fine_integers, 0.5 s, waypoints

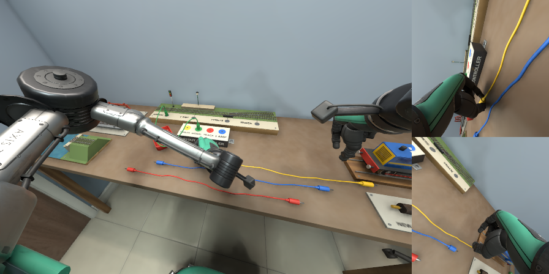R 482 -225 141, -4 -24 -97, 100 -1 -4, 13, tips 15 27 124, 15 67 126, 6 44 74, -10 40 66, -22 39 59. L 479 150 12, 9 64 -76, -99 1 -11, 1, tips 11 -35 124, 16 -57 126, 6 -44 69, -10 -40 61, -21 -40 55. Base. Head 15 31. Camera 183 23 416, 70 22 -68, 25 -97 -6
48195,-22545,14095,21101,21064,-3067,1328,1489,2692,12439,1486,6687,12588,585,4353,7410,-982,4019,6621,-2172,3930,5932,47922,14987,1248,-18008,17561,5489,91,1127,-3455,12436,1588,-5737,12577,632,-4356,6940,-977,-4027,6118,-2087,-3977,5531,0,0,0,2573,5383

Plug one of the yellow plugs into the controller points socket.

48258,-22527,14066,21102,21068,-3078,1317,1432,2620,12470,1532,6732,12585,569,4368,7437,-993,4029,6571,-2153,3938,5905,48177,15966,4229,-18132,17735,5405,0,1613,-4763,12039,1864,-4438,12074,638,-4366,6369,-970,-4116,5725,-2124,-4069,5132,-8,8,-3,2563,5385
